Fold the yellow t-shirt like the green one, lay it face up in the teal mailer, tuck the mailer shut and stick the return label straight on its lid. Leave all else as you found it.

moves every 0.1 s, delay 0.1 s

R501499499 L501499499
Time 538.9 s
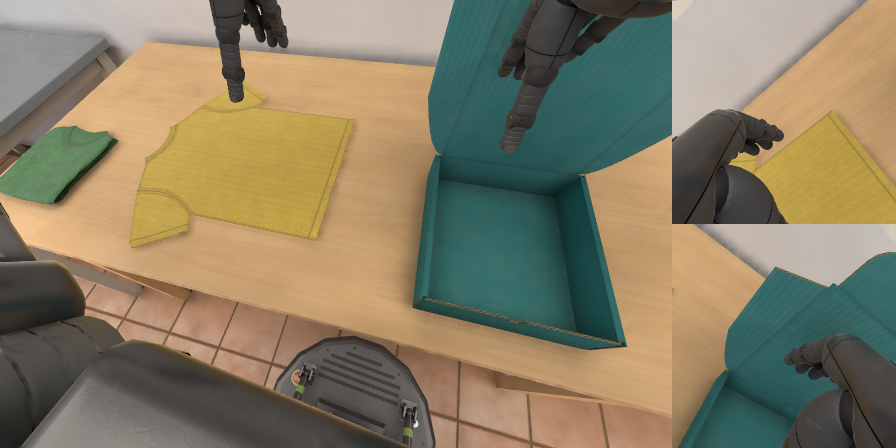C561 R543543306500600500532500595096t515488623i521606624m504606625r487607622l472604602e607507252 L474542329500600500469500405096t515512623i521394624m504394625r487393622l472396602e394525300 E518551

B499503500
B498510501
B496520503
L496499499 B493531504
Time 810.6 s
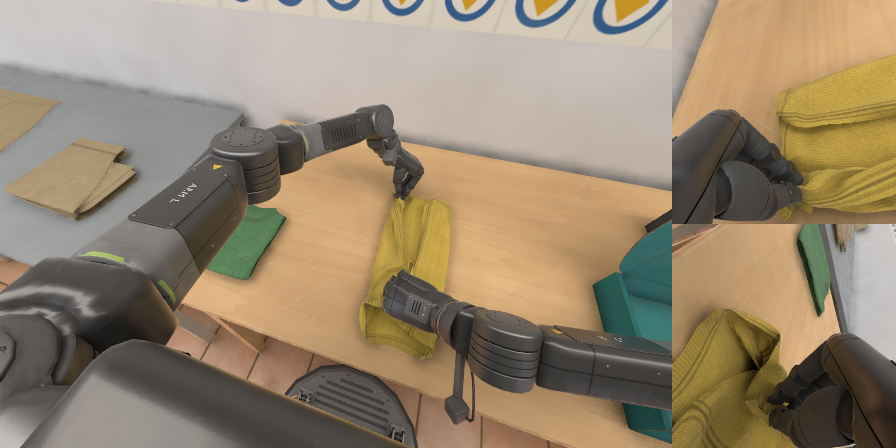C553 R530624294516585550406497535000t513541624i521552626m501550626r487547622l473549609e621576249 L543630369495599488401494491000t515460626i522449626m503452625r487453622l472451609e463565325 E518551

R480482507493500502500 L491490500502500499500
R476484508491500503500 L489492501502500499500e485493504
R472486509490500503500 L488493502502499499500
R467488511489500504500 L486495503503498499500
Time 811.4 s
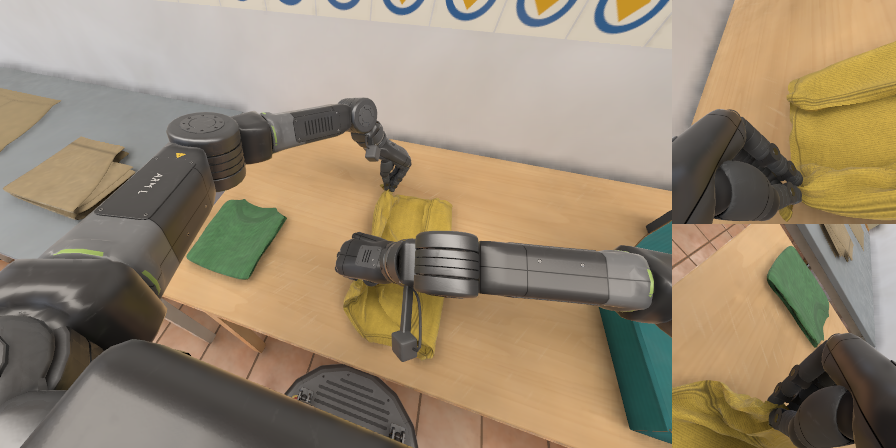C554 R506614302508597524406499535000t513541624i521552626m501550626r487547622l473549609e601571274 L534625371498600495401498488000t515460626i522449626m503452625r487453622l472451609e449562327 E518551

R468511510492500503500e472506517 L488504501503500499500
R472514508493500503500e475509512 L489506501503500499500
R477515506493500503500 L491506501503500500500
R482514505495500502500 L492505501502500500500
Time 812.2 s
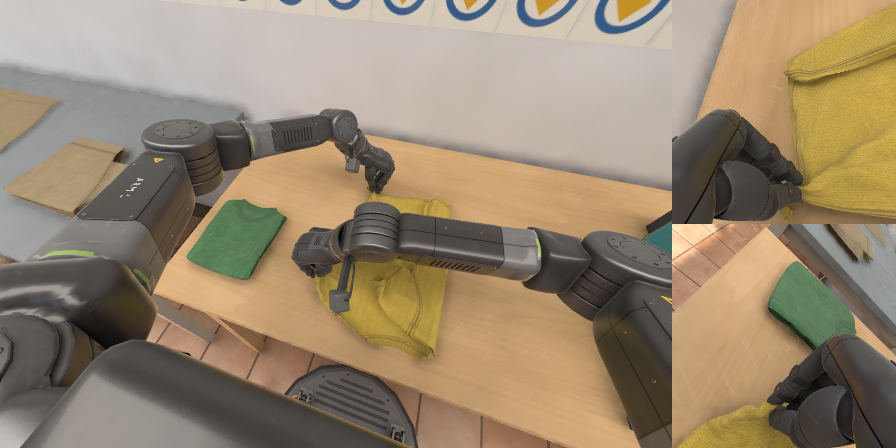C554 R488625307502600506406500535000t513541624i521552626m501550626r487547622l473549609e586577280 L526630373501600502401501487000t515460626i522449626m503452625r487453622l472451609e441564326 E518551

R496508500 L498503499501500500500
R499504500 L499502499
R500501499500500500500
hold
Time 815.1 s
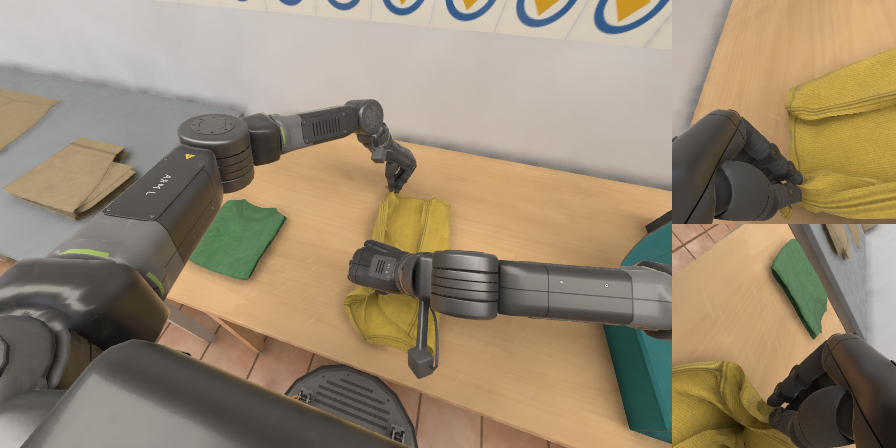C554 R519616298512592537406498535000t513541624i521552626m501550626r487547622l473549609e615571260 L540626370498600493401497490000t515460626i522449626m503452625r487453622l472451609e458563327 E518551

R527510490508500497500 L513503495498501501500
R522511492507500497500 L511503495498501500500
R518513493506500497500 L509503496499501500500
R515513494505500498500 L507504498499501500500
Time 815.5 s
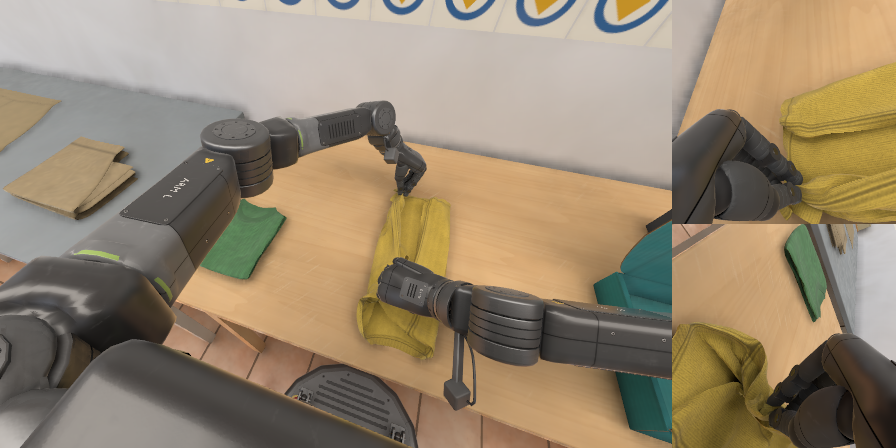C554 R530621295516587547406498535000t513541624i521552626m501550626r487547622l473549609e622574247 L545628368497599490400496491000t515460626i522449626m503452625r487453622l472451609e464564325 E518551

R512513496504500498500 L507505497499502500500
R510514496504500498500 L505505497
R508513497504500499500 L504504498500501500500
R506511497503501499500 L503503499
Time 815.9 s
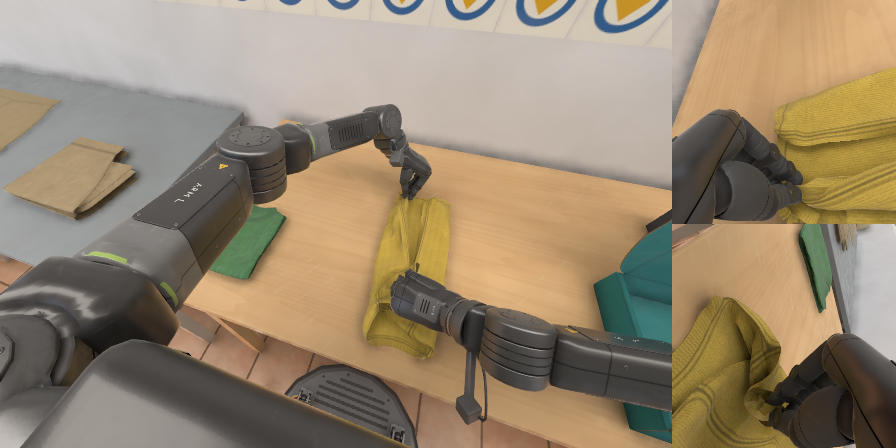C554 R535627293518583553406498534000t513541624i521552626m501550626r487547622l473549609e625577239 L548630367496599489400495493000t515460626i522449626m503452625r487453622l472451609e469566324 E518551

R502506498 L501502499500501500500
hold
R499499500
L499499499
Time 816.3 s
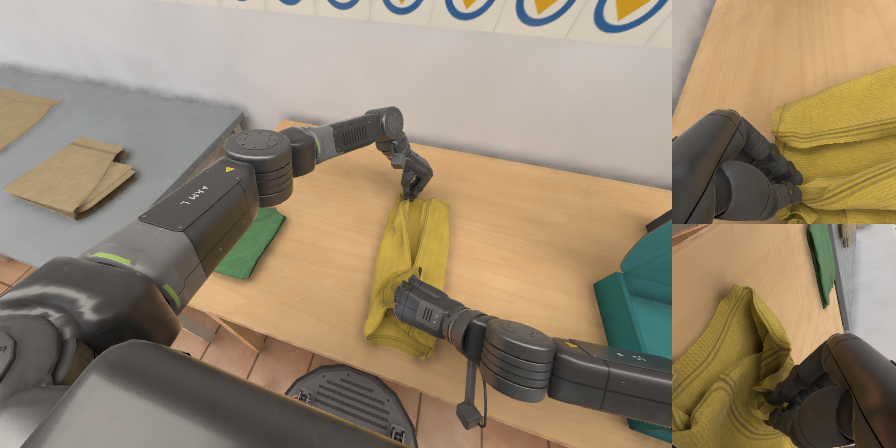C554 R537629293519582554406498535000t513541624i521552626m501550626r487547622l473549609e625578238 L549631367496599489400495494000t515460626i522449626m503452625r487453622l472451609e470566323 E518551

hold
hold
R498499500 L498499500
hold
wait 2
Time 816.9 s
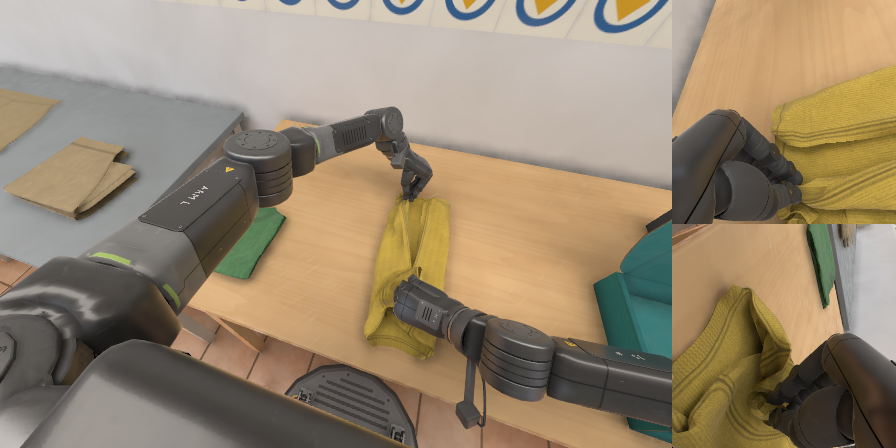C554 R536629293519582554406498535000t513541624i521552626m501550626r487547622l473549609e625578238 L549631367496599489400495494000t515460626i522449626m503452625r487453622l472451609e470567323 E518551

hold
R499499499498499501500t505528487i499483493m503491495r500502500l499503501 Lt504468486i497517493m502505497r500497500l500498500
R499499500495499502500t503509495i500500499m502503499r499509501l497511502 L498499499501500499500t502488494i499500499m500493499r499490501l498490501
R500499501492500503500t502487500i502514500m502517500r498523502l498519501 L498499498502500499500t501511499i499486501m501483501r499480501l499478501
R500499501490500503500t502478501i503518499m501516499r500519500l500520500 L498499498502501499500t501519500i500479500m501479501r500478500l501477500
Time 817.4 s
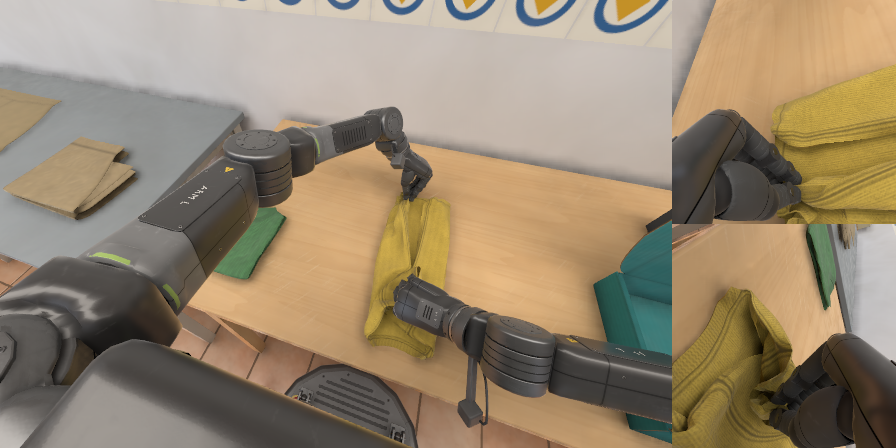C554 R536629293516585550406498534000t514542623i519556627m502554626r487554623l471556611e625576239 L548631367496599490400496494000t514460625i521447626m503448624r487446622l471445610e468567324 E518551

R500499501489500503500t501477501i501518499m502513499r501510499l501512499 L499499498502501499500t501523500i499480498m501485500l502486499
R500499501489500504500t500489500i500509499m501510499r501507498l501507499e501482510 L500499499502501499500t500513500i500489499m500490500r501492499l502493499
R501499501488500504500i500502500m501506500l501505499 L499499499502501499500t500504499i500497499
R501499501487500504500m500503500 L499499498502501499500m500498500
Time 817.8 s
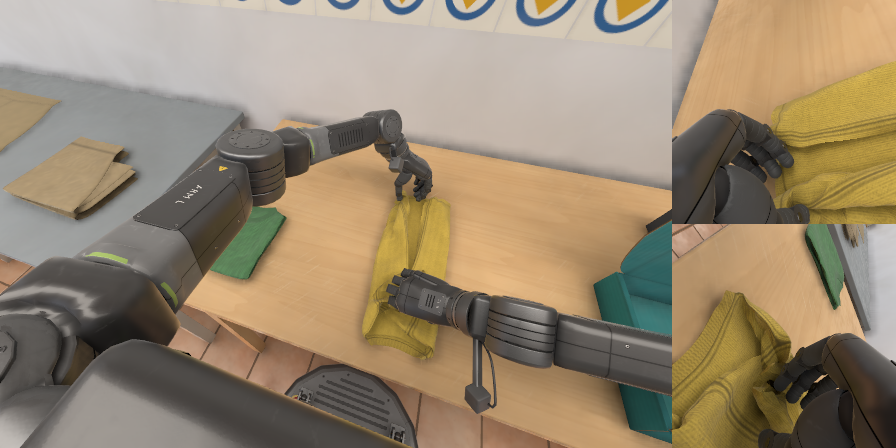C554 R537629293512593536406498535038t515520624i521574625m504572625r487571622l471573610e626569243 L549631367497600493400497496038t515480624i521427626m504428625r487427622l473425610e467567324 E518551

R500500501488500504500 L499500498502501499500
R500500502488500504500t500501500 L499500498502501499500
R500500501489500504500 L499499498502501499500
R500499501490500504500 L499499498502500499500
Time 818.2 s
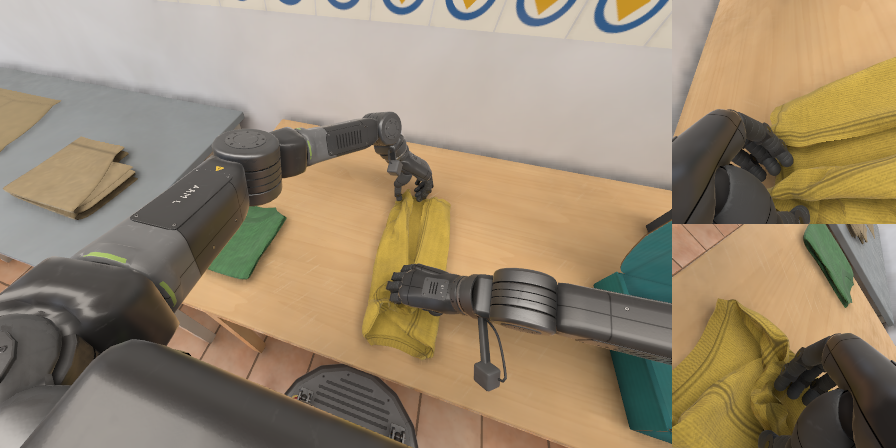C554 R537630293506598519406499535038t515520624i521573626m504573625r487573621l472576609e626564246 L549632366499600496400498497037t516480624i521427625m504427625r487426622l473424610e465567325 E518551

R500499500491500503500 L499499499502500499500
R500499500493500502500 L499499499502500499500
R499499500496500501500
hold
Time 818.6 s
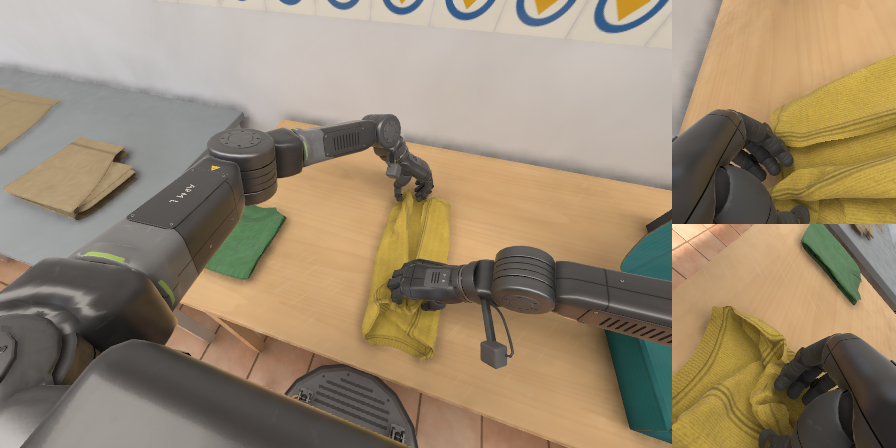C554 R537630293502600508406499535037t515521624i521573626m504573625r487573621l472576609e626561247 L549632366500600498400500497037t516480624i521427625m504427625r487426622l473424610e463567325 E518551

hold
hold
hold
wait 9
R500499500498500501500 L499498498502500499500
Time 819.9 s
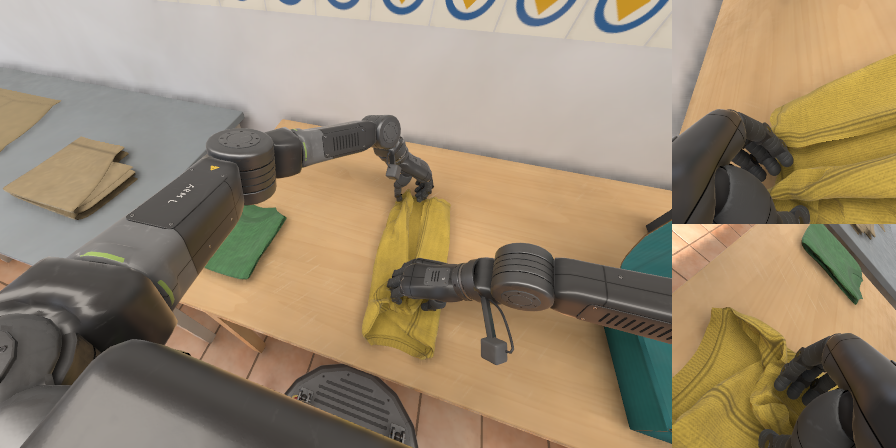C554 R537630293502600507406499535037t515521624i521573626m504573625r487573621l472576609e625561248 L549632366500600498400500497037t516480624i521427625m504427625r487426622l473424610e463567325 E518551

R501499500496500501500 L500498497503501499500
R502500499494500501500 L501498497505501499500
R503500499494500502500 L502498497506500498500
R505499498493500502500 L504498496506500498500e494494501
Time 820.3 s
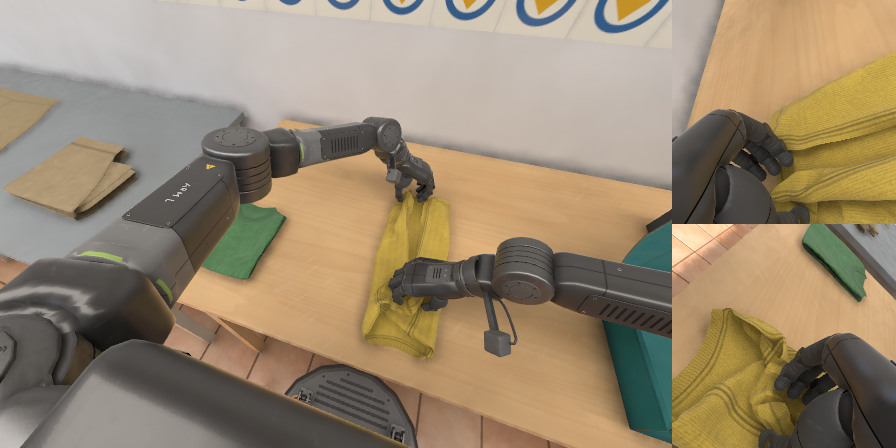C554 R538630293500600500406500535037t515521624i521573626m504573625r487573621l472576609e625560248 L550631365502600505400502498038t516480624i521427625m504427625r487426622l473424610e460566325 E518551

R507499498493500502500 L505498495506500498500
R508499497493500502500 L507498494506500498500
R509500496494500502500 L508500494506500498500
R511499494495500501500 L510499493505500498500
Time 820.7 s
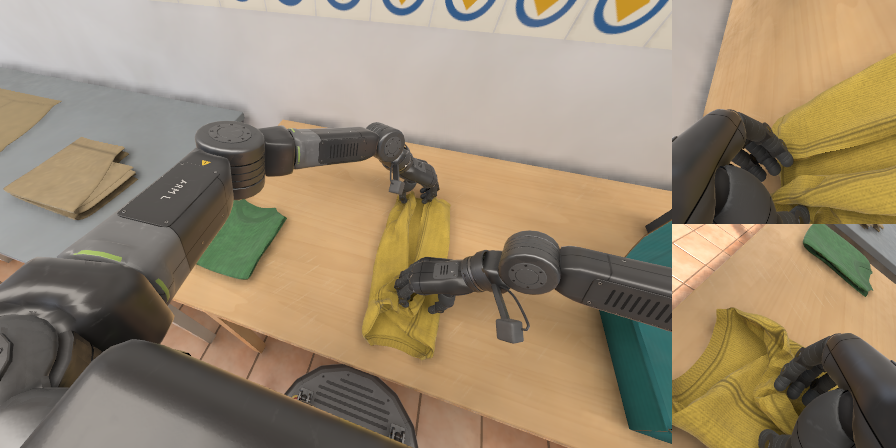C554 R541630292497600491406500535037t515521624i521573626m504573625r487573621l472576609e626560247 L552632364504599512400504498038t516480624i521427625m504427625r487426622l473424610e459565326 E518551

R513499494496500501500 L512498493503500499500
R514499493497500501500 L513498493503500499500
R515499493497500501500 L513498493503500499500
R513499493e505496489 L512499493502500499500
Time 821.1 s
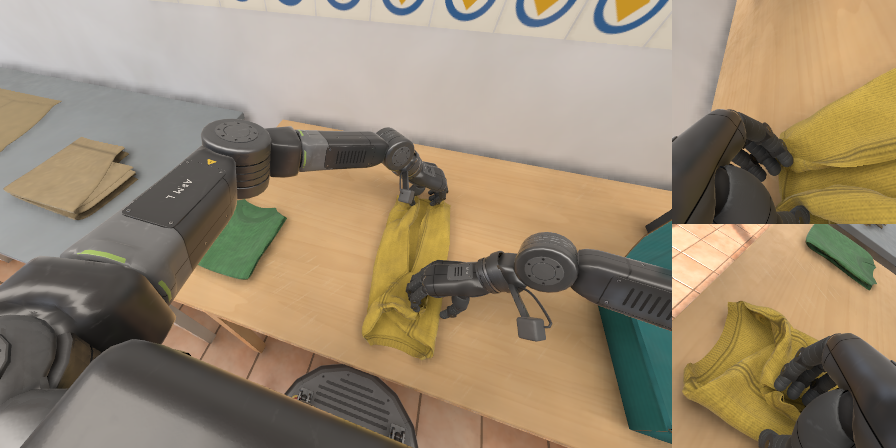C554 R548631289495599485406500535037t515521624i521573626m504573625r487573621l472576609e629560241 L558631361506598518400506498038t516480624i521427625m504427625r487426622l473424610e462564326 E518551

R511499495498500500500 L510499494502500499500
R506499497 L505499497
hold
R499499499500500500500
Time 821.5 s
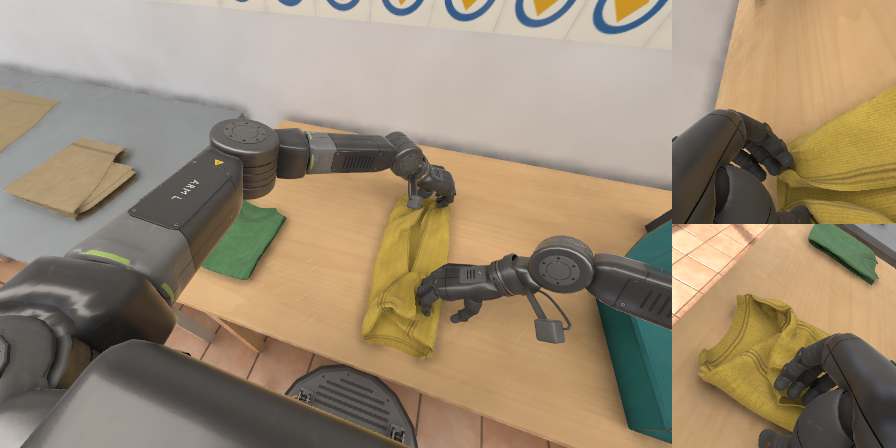C553 R551631287495598483406501535037t515521624i521573626m504573625r487573621l472576609e630559239 L561632360507598520400507498038t516480624i521427625m504427625r487426622l473424610e464564325 E518551

L499499499
hold
Ri500499500r500498500l500498500 L499498499t499499500i500501500m500501500r500501500l500501500
R500496499t500501500m500499500r500499500l500499500 L499496499t500495500r500505500l500506500
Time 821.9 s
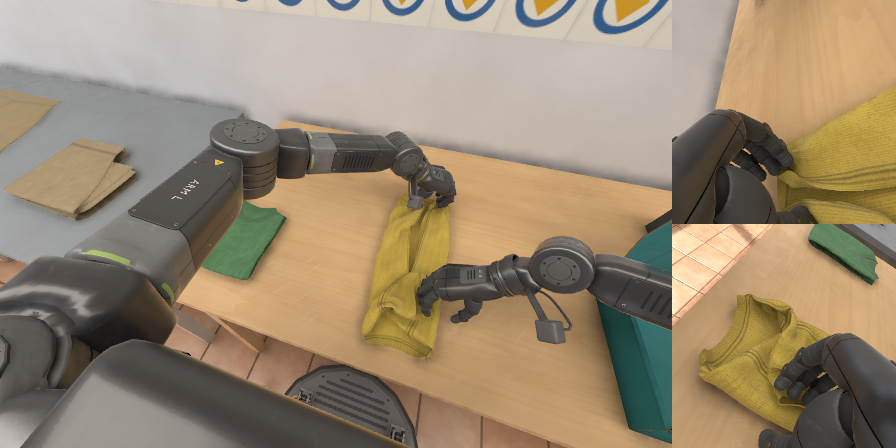C554 R551631287494598483406501535037t515521624i521573626m504573625r487573621l472575609e630559238 L561632360507598520400507498037t515480624i521427625m504427625r487427622l473424610e464564325 E518551

R501493499500501500500 L499493499500499500500t500489498i500504499m500503499
R502490498501502499500 L499490499t501486497i500507499m500504499r500504500
R503490498501502499500 L499489499500498499500t500492499i500505500r500503500l500502500
R503489498501502499500 L499489499500498499500t499509502i500497501m500498501r500496500l500496500e499490502
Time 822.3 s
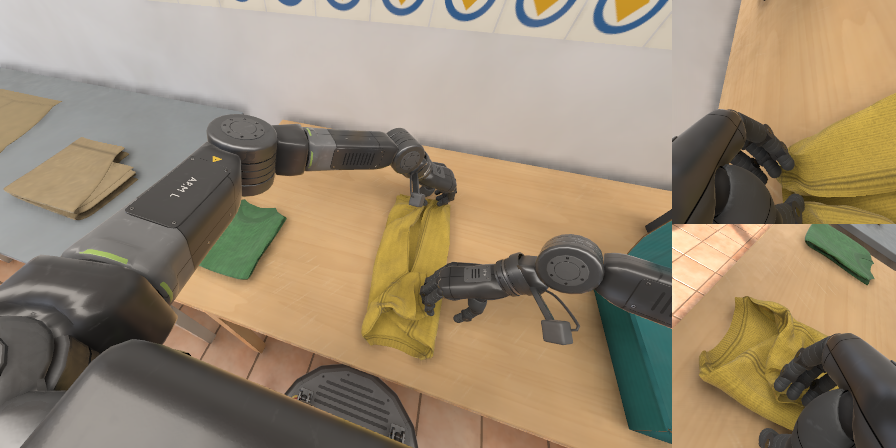C554 R552627287495599484407501537036t515522624i521572626m504572625r487572621l472575609e631557236 L561628360507598520400507497019t516467622i521433624m504431624r487432622l473430610e464561326 E518551

R503489499501502499500 L499489499500498499500
R503490499501502499500 L499491498500498500500
hold
R499498500 L499498499i500499500
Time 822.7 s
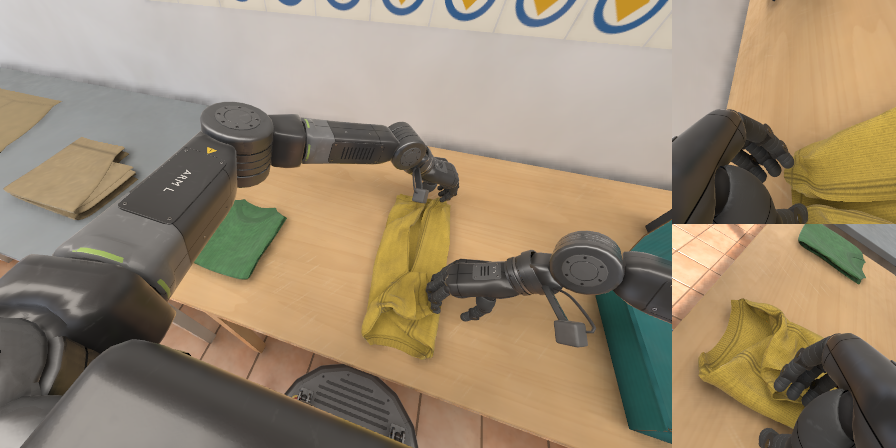C554 R554624287495599486408501539036t515522624i521572626m504572625r487572621l472575609e632556234 L561625360506598520400508494034t514478624i521429625m504428625r487428622l473426610e463558327 E518551

hold
R501498501500501500500 L498498500
R507494506501504500500 L496496500499498499500
R512490512502507499500 L493493501498496499500
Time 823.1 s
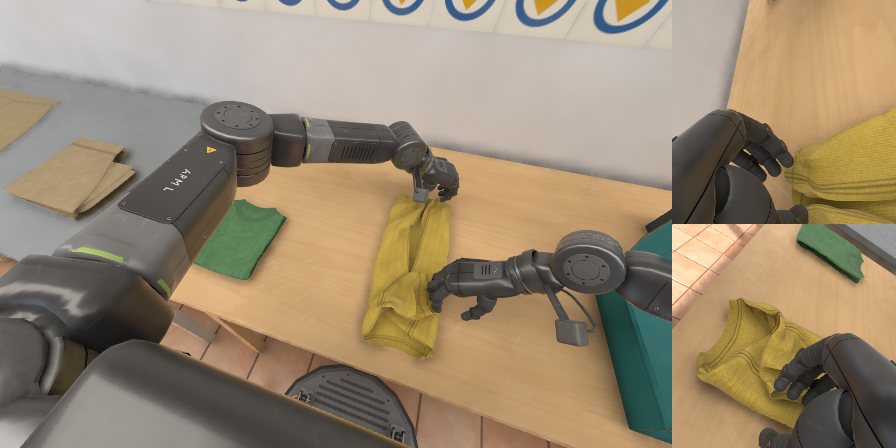C554 R555623288495599486409501541036t515522624i521572626m504572625r487572621l472575609e632555233 L561625360506598519401508493035t514478624i521428625m504428625r487427622l473426610e463558327 E518551

R515488517503509499500 L491491502498495499500
R516488520503510499500 L490490503498495498500
R517488523503511499500 L490490503497494498500
R518488526504512499500 L489491504497493498500
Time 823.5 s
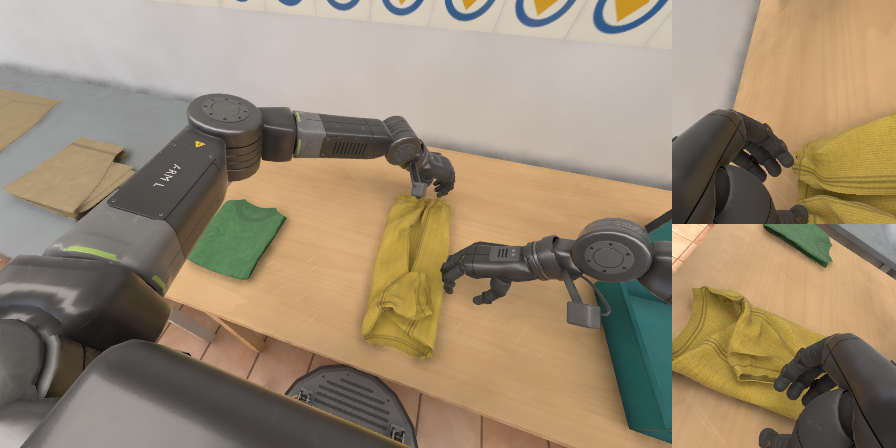C554 R562619296495599491416500554036t515522624i521572626m504572625r487572621l472575609e633554231 L558621361507598516402510485035t514478624i521428625m504428625r487427622l473426610e459555328 E518551

R517488529504513499500 L488491504497493498500
R517489531504513499500e499493505 L488491504497493498500
R515491532504514499500 L488492504496493498500
R515493534504514499500 L488495504496492498500
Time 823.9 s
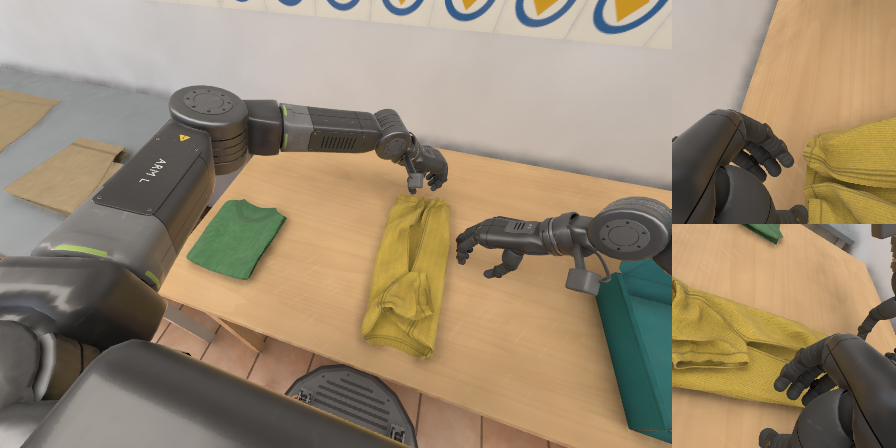C553 R570615310494600497428498569036t515522624i521572626m504572625r487572621l472575609e632551232 L553618363508599513404511474035t514478624i521428625m504428625r487427622l473426610e454553328 E518551

R514496535503515500500 L488497504496491499500
R513498537502514500500 L489498504496491499500
R510500537501514500500 L489498505496491499500e496494501
R507500539501513500500e490498526 L489498505495490500500
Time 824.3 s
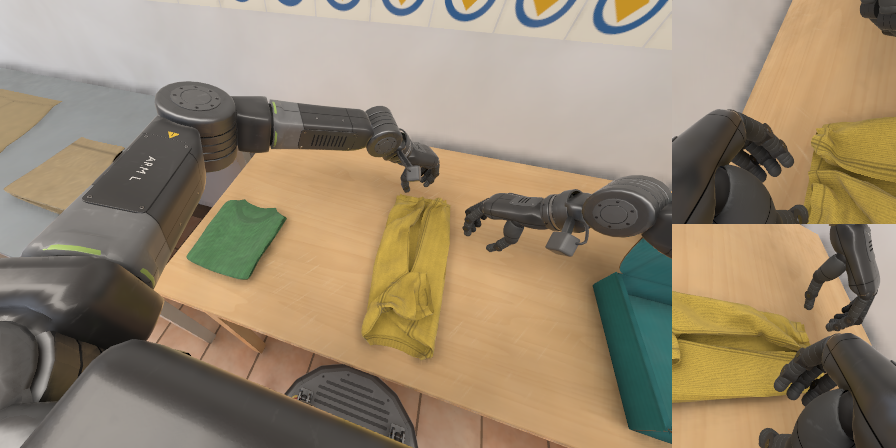C554 R576614325494600501444496582036t515522624i521572626m504572625r487572621l472575609e630552239 L549618365509599508408511461035t514478624i521428625m504428625r487427622l473426610e451551328 E518551

R504501539500513501500e488498528 L489498505495490500500
R502502538500512501500e486500530 L490499505496491500500
R499504537500512501500 L490501505496491500500
R497504536500511500500 L491501505496492500500
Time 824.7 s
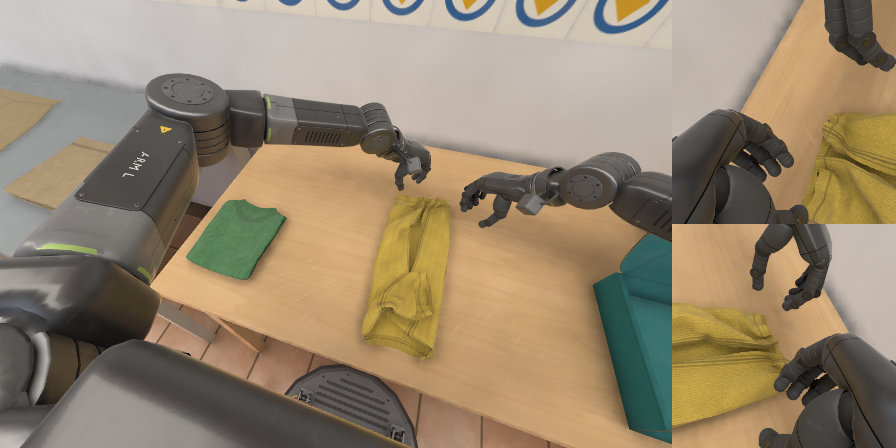C554 R577615341492600501459496591036t515522624i521572626m504572625r487572621l472575609e625551251 L545618367508600502415508448035t514478624i521428625m504428625r487427622l473426610e449549328 E518551

R496504534500511500500 L492500505497492499500
R495505531500510500500 L493500504497493499500
R495505527501508501500 L494501503497494500500
R496504521501506501500 L496500502498495500500
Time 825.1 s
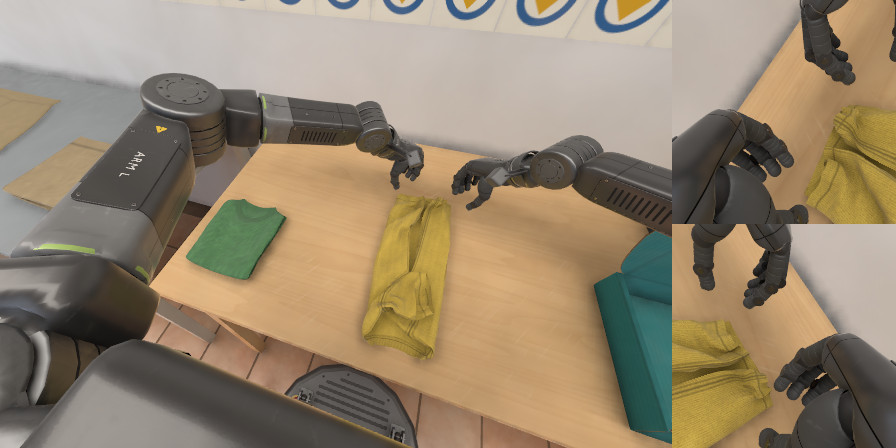C554 R575618355492600502472496596036t515522624i521572626m504572625r487572621l472575609e618553261 L542618369508600498421506440035t514478624i521428625m504428625r487427622l473426610e448550328 E518551

R498502511 L498500501
hold
hold
hold
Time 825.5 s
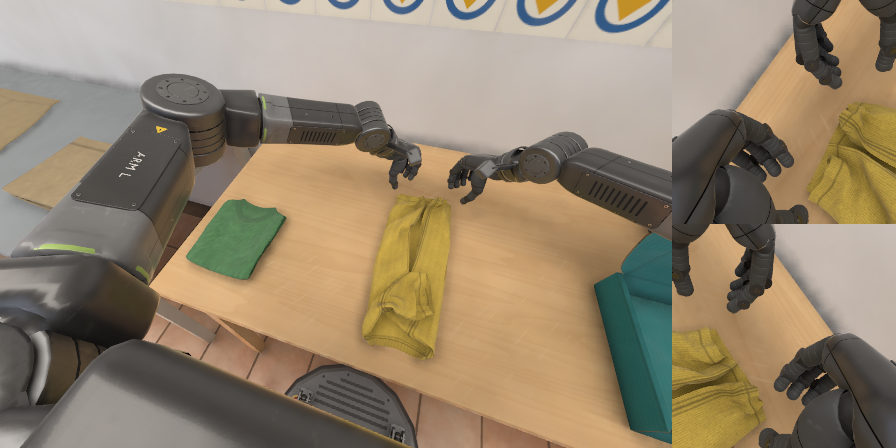C554 R575619358491600503475495597036t515522624i521572626m504572625r487572621l472575609e616554263 L542619369509600498422505438035t514478624i521428625m504428625r487427622l473426610e448550328 E518551

hold
R498502502500501499500 L502501499499499501500
R496505505499502499500 L506505500
R494508507498503500500 L509508500499498501500
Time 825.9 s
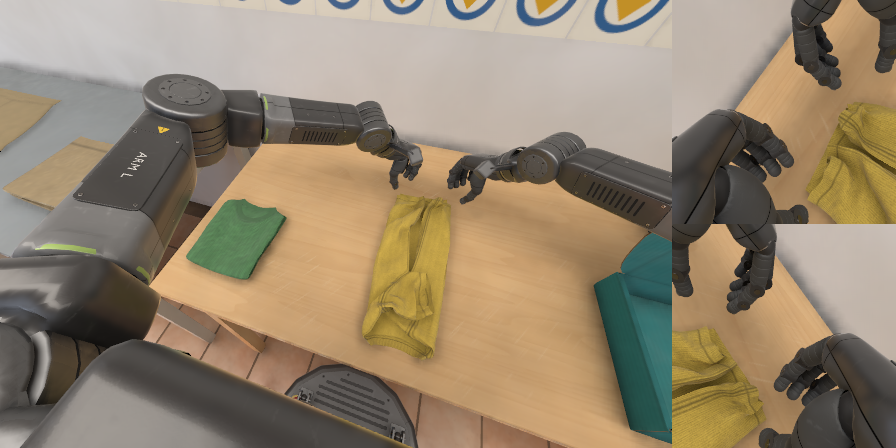C554 R575620359492600502476496597036t515522624i521572626m504572625r487572621l472575609e615554265 L543620369508600497422504437035t514478624i521428625m504428625r487427622l473426610e450550328 E518551

R494510508498503500500 L508510501499497501500
R493511507499503499500e488503512 L508511500499497501500
R494512506499503499500e488503512 L507512501499497501500
R495512505499503499500 L505513500499498501500
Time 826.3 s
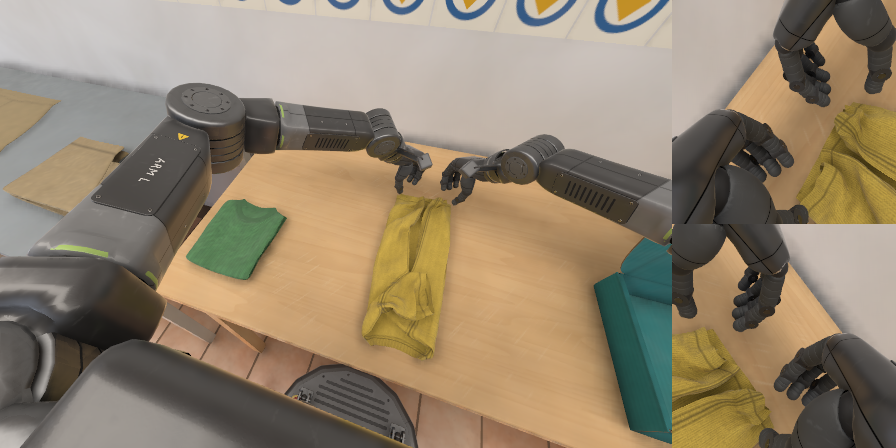C554 R572625363493600500481498598036t515522624i521572626m504572625r487572621l472575609e610556269 L547625370506600495425502434035t514478624i521428625m504428625r487427622l473426610e456553328 E518551

R497514502498502500500 L503515500498498501500
R498513501 L502514500
R498513500499500500500 L501512500499499501500
R498512500 L500511499
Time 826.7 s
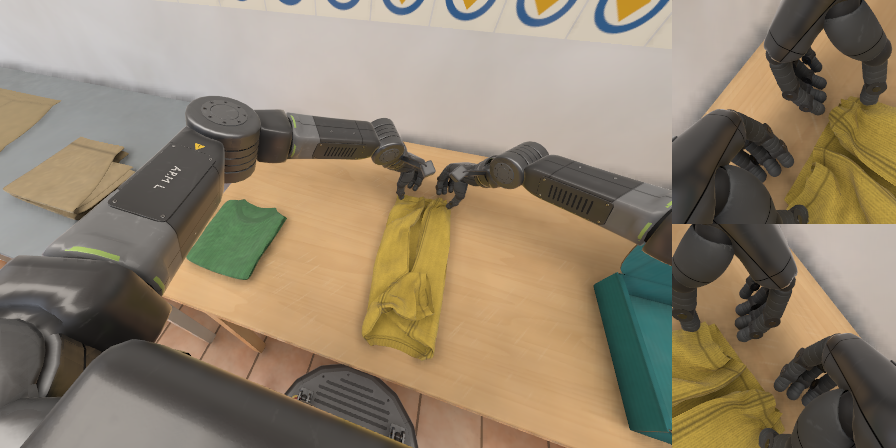C554 R571631363493600498482501598036t515522624i521572626m504572625r487572621l472575609e608559271 L548631370505600493426499432035t514478624i521428625m504428625r487427622l473426610e459558327 E518551

R499509500500500500500 L500508499
R500505499 L499505499
hold
hold
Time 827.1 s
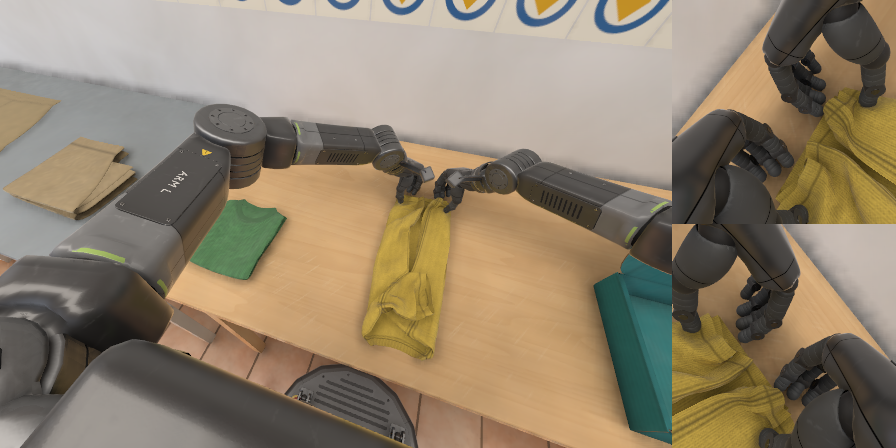C554 R571634364492600498482501598036t515522624i521572626m504572625r487572621l472575609e607561271 L548634370505600493426499432035t514478624i521428625m504428625r487427622l473426610e460559327 E518551

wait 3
R499500499 L499500499
R499501499 L500501499
R499502499 L500502499
R499502499 L500502499
